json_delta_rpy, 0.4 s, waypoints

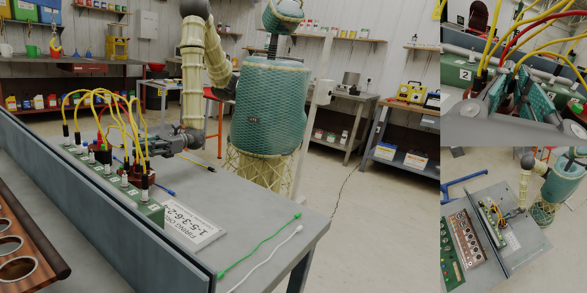R 822 -175 133, 95 -31 3, -31 -95 1, 12. Base. Camera 1486 367 467, -87 -36 -34, -41 91 11

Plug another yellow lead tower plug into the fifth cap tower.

{"arm": {"position": {"x": -0.2, "y": -0.6, "z": -12.4}, "rotation": {"roll": 0.3, "pitch": 1.3, "yaw": 0.0}, "grip": 0.00}, "base": {"forward": -0.1, "left": 0.0, "turn_left": 0.0}}
